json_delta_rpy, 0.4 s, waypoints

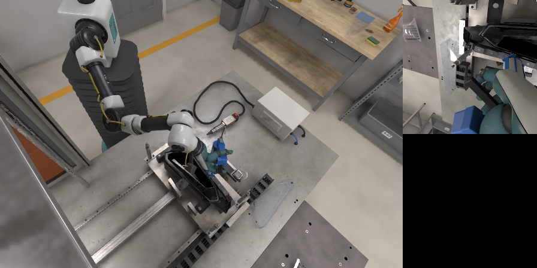R 584 -630 444, 99 8 -13, -11 -21 -97, 65, tips -3 16 122, 24 104 122, 4 87 117, -14 70 122, -26 83 110. Base. Camera 394 -947 1182, 11 50 -86, 99 -2 11

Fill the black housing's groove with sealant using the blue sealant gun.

{"arm": {"position": {"x": -2.1, "y": -0.3, "z": 2.4}, "rotation": {"roll": 0.7, "pitch": 0.3, "yaw": 0.0}, "grip": 0.42, "thumb": {"thumb_x": -0.4, "thumb_y": 12.7, "thumb_z": -0.9}, "index": {"index_x": 0.1, "index_y": -15.7, "index_z": 3.1}, "middle": {"middle_x": -0.1, "middle_y": -13.2, "middle_z": 0.7}, "ring": {"ring_x": 0.7, "ring_y": -11.0, "ring_z": -2.7}, "little": {"little_x": 2.9, "little_y": -6.8, "little_z": 0.6}}, "base": {"forward": 0.0, "left": 0.1, "turn_left": 0.0}}
